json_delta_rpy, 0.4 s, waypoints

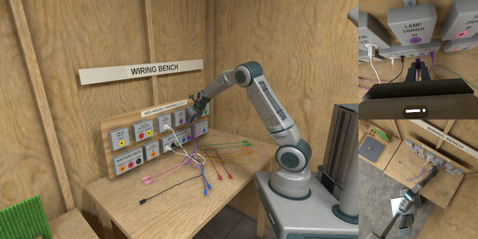R 500 -488 234, 43 -39 -82, -68 -74 0, 12. Base. Camera 445 765 658, 9 -95 -31, -100 -8 -5

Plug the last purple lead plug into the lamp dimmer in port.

{"arm": {"position": {"x": 19.6, "y": -18.5, "z": -6.8}, "rotation": {"roll": 0.0, "pitch": 0.0, "yaw": 2.5}, "grip": 0.00}, "base": {"forward": -0.2, "left": 0.0, "turn_left": 0.0}}
